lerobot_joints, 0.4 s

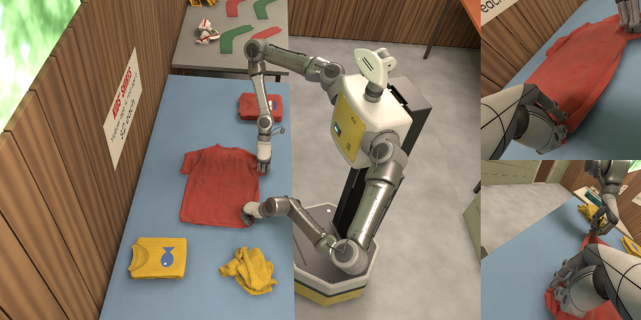R joints 69 68 -128 126 -23 -17 82, 379 -179 15, 0 0 -100, 34 94 0, 0, tips 20 54 129, 29 62 135, 6 60 134, -11 59 132. L joints 44 52 -77 120 31 -47 39, 531 94 25, 0 1 -100, -64 77 0, 0, tips 20 -57 129, 27 -66 137, 5 -56 134, -11 -54 131. Torso joints 743. Base. Camera 946 1076 1590, -22 -63 -74, -96 29 4
{"right_j1.pos": 69.1, "right_j2.pos": 68.1, "right_j3.pos": -127.8, "right_j4.pos": 126.2, "right_j5.pos": -22.6, "right_j6.pos": -16.9, "right_j7.pos": 81.6, "right_grip.pos": 0, "right_thumb_x.pos": 19.6, "right_thumb_y.pos": 53.7, "right_thumb_z.pos": 128.6, "right_index_x.pos": 29.0, "right_index_y.pos": 62.4, "right_index_z.pos": 134.8, "right_middle_x.pos": 6.1, "right_middle_y.pos": 59.6, "right_middle_z.pos": 133.5, "right_ring_x.pos": -11.3, "right_ring_y.pos": 58.5, "right_ring_z.pos": 131.6, "left_j1.pos": 44.1, "left_j2.pos": 51.5, "left_j3.pos": -76.6, "left_j4.pos": 119.7, "left_j5.pos": 30.7, "left_j6.pos": -47.5, "left_j7.pos": 39.3, "left_grip.pos": 0, "left_thumb_x.pos": 20.0, "left_thumb_y.pos": -56.5, "left_thumb_z.pos": 128.6, "left_index_x.pos": 27.2, "left_index_y.pos": -65.7, "left_index_z.pos": 136.9, "left_middle_x.pos": 4.6, "left_middle_y.pos": -55.7, "left_middle_z.pos": 133.8, "left_ring_x.pos": -11.0, "left_ring_y.pos": -53.6, "left_ring_z.pos": 131.5, "t1.pos": 743.4, "forward.pos": 0.0, "left.pos": 0.0, "turn_left.pos": 0.0}

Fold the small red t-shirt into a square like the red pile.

{"right_j1.pos": 69.2, "right_j2.pos": 67.9, "right_j3.pos": -128.1, "right_j4.pos": 126.1, "right_j5.pos": -22.4, "right_j6.pos": -17.0, "right_j7.pos": 81.5, "right_grip.pos": 0, "right_thumb_x.pos": 22.6, "right_thumb_y.pos": 81.9, "right_thumb_z.pos": 110.8, "right_index_x.pos": 21.0, "right_index_y.pos": 37.4, "right_index_z.pos": 123.8, "right_middle_x.pos": 6.1, "right_middle_y.pos": 47.6, "right_middle_z.pos": 128.5, "right_ring_x.pos": -11.3, "right_ring_y.pos": 57.1, "right_ring_z.pos": 131.3, "left_j1.pos": 44.2, "left_j2.pos": 51.5, "left_j3.pos": -76.6, "left_j4.pos": 119.6, "left_j5.pos": 30.8, "left_j6.pos": -47.5, "left_j7.pos": 39.3, "left_grip.pos": 0, "left_thumb_x.pos": 23.0, "left_thumb_y.pos": -83.1, "left_thumb_z.pos": 111.3, "left_index_x.pos": 20.4, "left_index_y.pos": -34.1, "left_index_z.pos": 121.7, "left_middle_x.pos": 6.0, "left_middle_y.pos": -46.5, "left_middle_z.pos": 128.2, "left_ring_x.pos": -11.0, "left_ring_y.pos": -53.4, "left_ring_z.pos": 131.4, "t1.pos": 743.2, "forward.pos": 0.0, "left.pos": 0.0, "turn_left.pos": 0.0}
